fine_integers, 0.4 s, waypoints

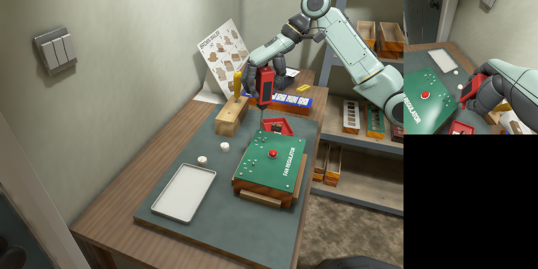R 379 409 245, -8 1 -100, 14 99 0, 34, tips 8 28 147, 29 78 149, 10 83 149, -13 52 67. Base. Camera -341 648 649, 80 -5 -60, -10 -99 -6
37890,40912,24521,-2135,-30486,-64,3361,825,2796,14683,2939,7804,14940,1024,8331,14873,-1347,5150,6746,0,0,0

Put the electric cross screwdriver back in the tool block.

38444,41434,26076,-2733,-30448,-102,1906,2152,8275,12205,2684,5191,13893,694,5642,13684,-1338,5090,6781,19,-1,0
